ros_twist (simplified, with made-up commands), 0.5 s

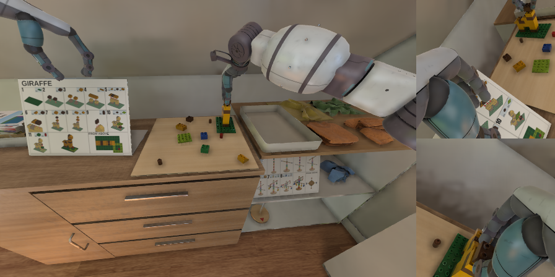R 905 61 1011, 0 2 -100, 98 22 1, 25, tips 22 34 153, 29 80 154, 6 80 154. L 619 500 1164, -2 0 -100, -91 42 1, 46, tips 22 -25 153, 29 -91 154, 5 -91 154. Base. Camera 263 18 1248, 79 16 -59, 20 -98 0

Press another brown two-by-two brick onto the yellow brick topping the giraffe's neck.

right_twist: {linear: {x: 0.000, y: 0.000, z: -0.011}, angular: {x: 0.00, y: -0.01, z: 0.01}}
right_gripper: {position: 0.010}
right_thumb: {thumb_x: 0.000, thumb_y: 0.000, thumb_z: 0.000}
right_index: {index_x: 0.000, index_y: 0.000, index_z: 0.000}
right_middle: {middle_x: 0.000, middle_y: 0.000, middle_z: 0.000}
left_twist: {linear: {x: 0.000, y: 0.000, z: 0.000}, angular: {x: 0.00, y: 0.00, z: 0.00}}
left_gripper: {position: 0.046}
left_thumb: {thumb_x: 0.000, thumb_y: 0.000, thumb_z: 0.000}
left_index: {index_x: 0.000, index_y: 0.000, index_z: 0.000}
left_middle: {middle_x: 0.000, middle_y: 0.000, middle_z: 0.000}
cmd_vel: {linear: {x: 0.000, y: 0.000}, angular: {z: 0.000}}
